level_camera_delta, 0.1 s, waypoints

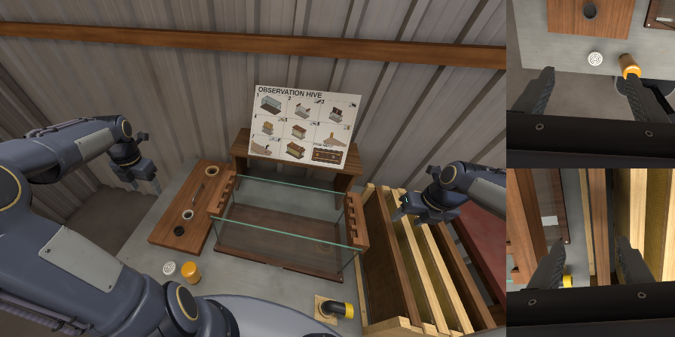R 467 527 308, 4 99 14, 97 0 -24, 54. L -347 488 400, -1 100 0, 97 1 -23, 74. Base. Camera 891, 0 70 71, 100 0 0

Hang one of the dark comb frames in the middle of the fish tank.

R513499492505500499500 L499500500 B500500500
